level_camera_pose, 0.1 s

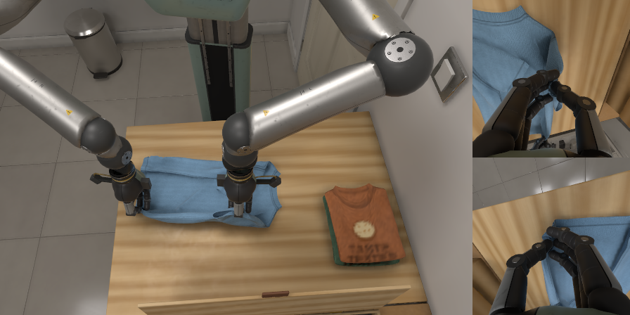R -291 865 304, -2 98 -21, 6 21 98, 0, tips 0 -7 145, 23 2 145, 0 11 147, -23 2 145. L -7 820 284, -1 98 -21, -8 -21 -98, 0, tips 0 8 146, 23 3 145, 0 -10 148, -23 0 145. Base. Camera 925, -2 88 47, 100 2 0
R427716326498598479506521598000t500500500i500500500m500500500r500500500 L498705321499598479492479402000t500500500i500500500m500500500r500500500 B500500500

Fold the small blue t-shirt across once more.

R427717329498596473506527596000t500507497m500494498 L499707327499597474492474404000t500491496m500509497
